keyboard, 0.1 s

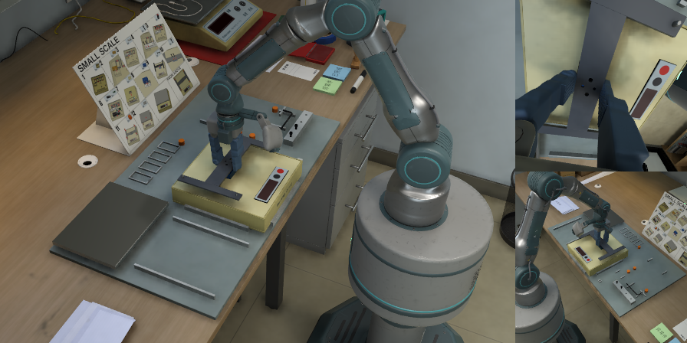R -49 1158 1346, 8 100 -4, 90 -9 -42, 40. Base. Camera 1259, 1 66 75, 100 -1 0

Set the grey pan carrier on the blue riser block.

> f3 x40
